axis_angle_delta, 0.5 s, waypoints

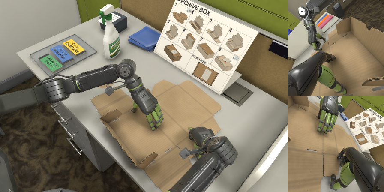R 665 -162 3, 2 5 -100, 42 90 6, 36, tips 14 12 111, 15 81 112, 6 44 74, -10 40 66, -21 39 60. L 578 43 15, 1 -2 -100, -18 98 -2, 96, tips 15 12 123, 21 -105 125, 5 -105 124, -12 -107 121, -28 -104 102. Base. Camera 273 -398 781, 37 54 -76, 83 -56 1

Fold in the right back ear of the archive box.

right position: 0.1 0.7 1.3; rotation: 0.87 0.16 0.47 0.5; gripper: 2.1; thumb: 0.4 0.3 0.0; index: 0.0 0.0 0.0; middle: 0.0 0.0 0.0; ring: 0.0 0.0 0.0; little: 0.0 0.0 0.0
left position: -0.2 0.2 -1.3; rotation: 0.86 0.51 0.01 2.4; thumb: 0.0 -0.1 0.1; index: 0.0 0.0 0.0; middle: -0.1 -0.1 0.1; ring: 0.0 0.0 0.0; little: 0.0 0.0 0.0
base: 0.0 0.0 0.0
